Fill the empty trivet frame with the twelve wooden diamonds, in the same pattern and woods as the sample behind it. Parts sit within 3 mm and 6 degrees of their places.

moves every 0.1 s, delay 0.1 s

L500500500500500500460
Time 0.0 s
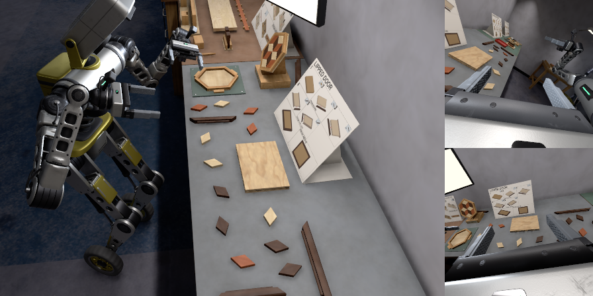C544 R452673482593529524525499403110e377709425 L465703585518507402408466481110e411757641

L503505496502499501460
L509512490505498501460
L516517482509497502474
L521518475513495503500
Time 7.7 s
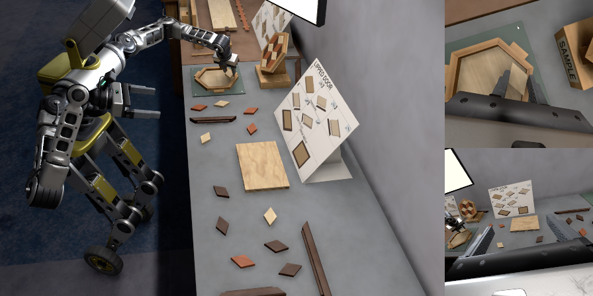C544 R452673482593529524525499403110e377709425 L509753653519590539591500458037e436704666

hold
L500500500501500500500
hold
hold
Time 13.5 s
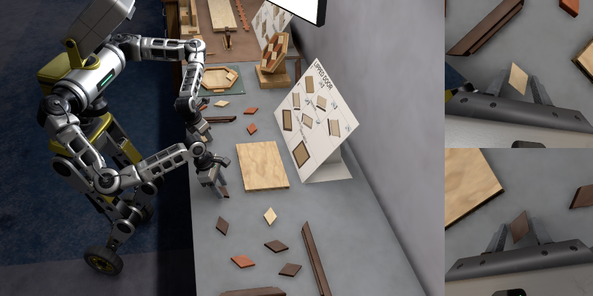C544 R501762472541591491479500402051e413727451 L484762545532591525562500422051e473698601

hold
hold
L500500500500500500495
R500500500500500500494
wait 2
R499491501 L500491501500502500500
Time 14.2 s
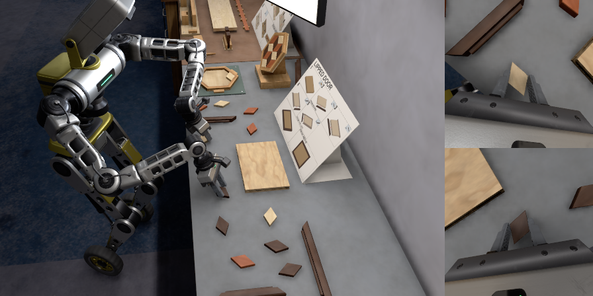C544 R501762472541591491479500402037e413727451 L484762545532591525562500422037e473698601

R496482502 L501480501500503500500
R490475505 L501469502500504500500
R485474509 L502464503500505500500
R482475511 L502469504500505500500
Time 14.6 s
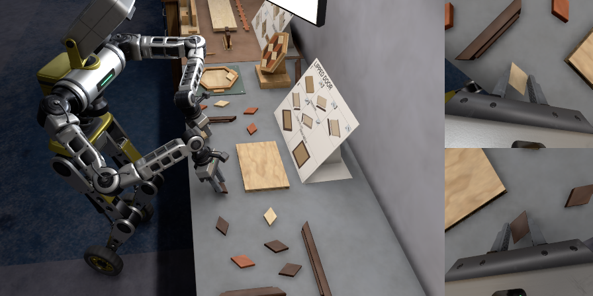C544 R499755474541591491479500402037e413725450 L484754545533591524559500419037e473694603

R482478511 L502478504500505500500
R485486509 L502492503500504500500
R490494506 L502503502500503500500
R495499503 L501506501
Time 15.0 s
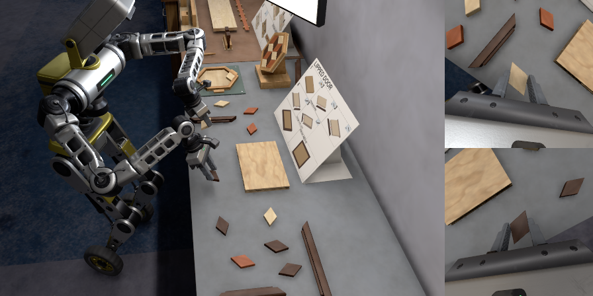C544 R491746478542590491479500402037e412723448 L485744547535591521553500415037e473689607

hold
hold
hold
B501500503
B505500512
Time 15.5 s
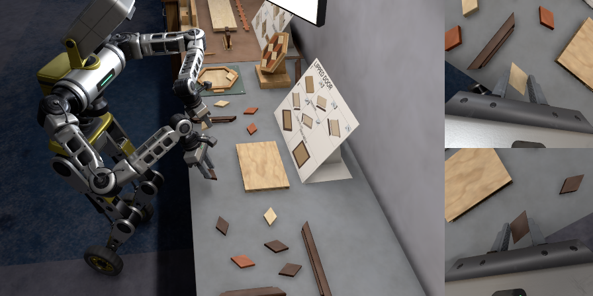C544 R490746479541591491479500402037e411723448 L486746547535591521551500414037e473689607

B510500525
L501501501 B515501538
R501500501 B520501549
R501500502 B523501559
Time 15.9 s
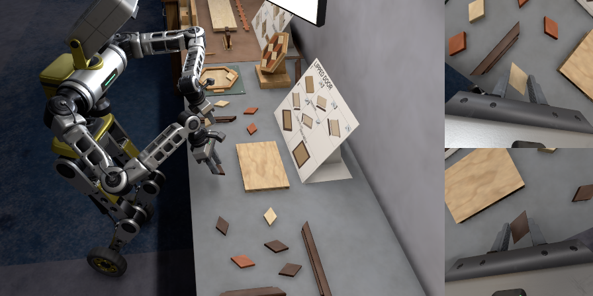C544 R499746487542591494486500401037e422723450 L489746554533591523557500418037e472689613

R501500501500499500500 L500500501 B526501566
B528502571
B530502574
R500500501 B530502575
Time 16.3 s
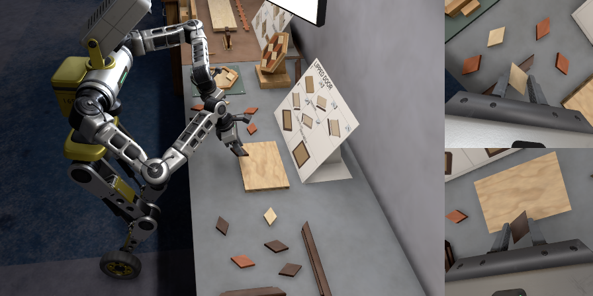C544 R520746511542591503507500400037e453723460 L498746575528591529572500431037e469689630

B529502573
R500500500 B527502568
B524502561
B520501553
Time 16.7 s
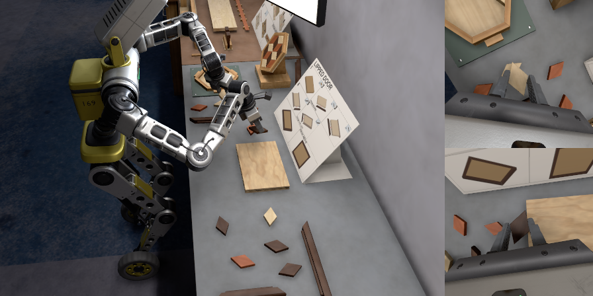C544 R539746543540591512529500404037e484723478 L502746601521592534586500448037e463689648

B516501542
L500500499 B512500530
R500500499 B507500517
R500500498 B502500509
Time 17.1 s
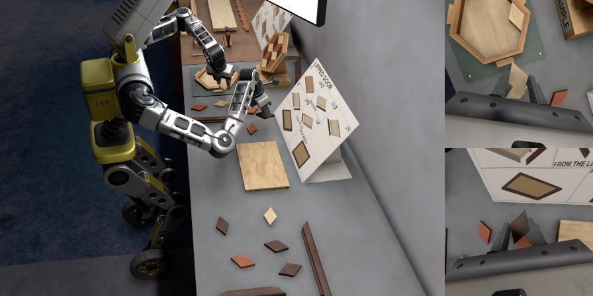C544 R546746564538591517541500409037e500723492 L502746616516592537592500460037e457689658

L500499498 B500500515
L499499499 B500500531
L500500501 B500500548
R499500502 B500500558
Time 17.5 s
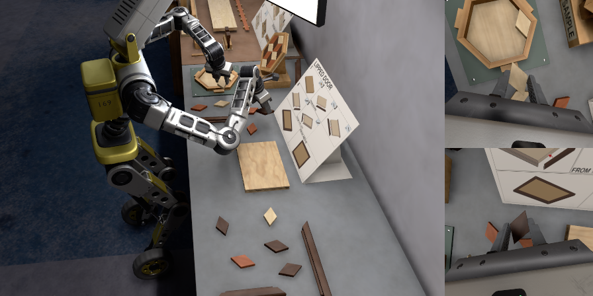C544 R546746572537591520546500411037e504723498 L499746621514591538594500466037e451689660

L499500501 B500500561
B500500557
B500500546
B500500530
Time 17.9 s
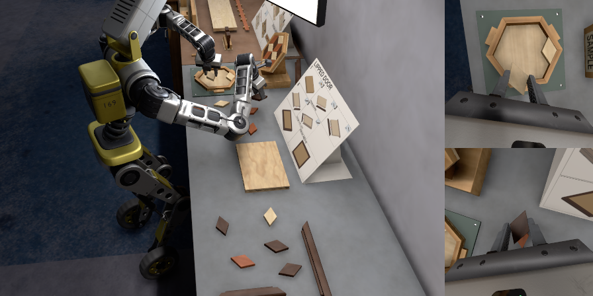C544 R540746597533591526561500421037e512723516 L485746638507591540598500483037e431689667

R501500499 L501500499
R501500498
L501500499
hold
